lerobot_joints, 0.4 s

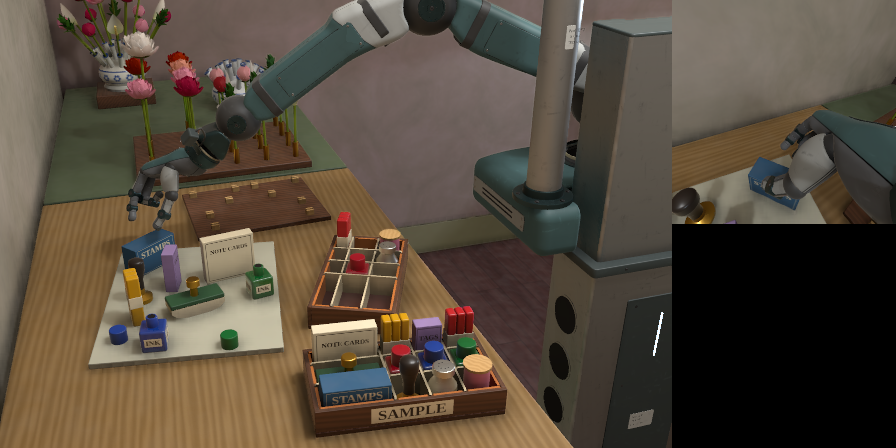R joints -76 56 70 5 49, 216 765 102, -36 44 -82, 78 63 0, 31, tips 16 15 124, 15 78 126, 7 44 74. Torso joints 618. Base. Camera -974 740 637, 87 -23 -44, -26 -96 -2
{"j1.pos": -75.8, "j2.pos": 55.6, "j3.pos": 70.3, "j4.pos": 5.1, "j5.pos": 49.1, "grip.pos": 32, "thumb_x.pos": 15.5, "thumb_y.pos": 15.3, "thumb_z.pos": 124.1, "index_x.pos": 15.3, "index_y.pos": 78.1, "index_z.pos": 125.7, "middle_x.pos": 6.5, "middle_y.pos": 43.9, "middle_z.pos": 73.9, "t1.pos": 618.2, "forward.pos": 0.0, "left.pos": 0.0, "turn_left.pos": 0.0}

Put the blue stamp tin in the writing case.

{"j1.pos": -75.8, "j2.pos": 56.2, "j3.pos": 70.6, "j4.pos": 4.1, "j5.pos": 49.2, "grip.pos": 32, "thumb_x.pos": 15.5, "thumb_y.pos": 15.3, "thumb_z.pos": 124.1, "index_x.pos": 15.4, "index_y.pos": 78.2, "index_z.pos": 125.6, "middle_x.pos": 6.5, "middle_y.pos": 43.9, "middle_z.pos": 74.0, "t1.pos": 618.2, "forward.pos": 0.1, "left.pos": 0.0, "turn_left.pos": 0.0}
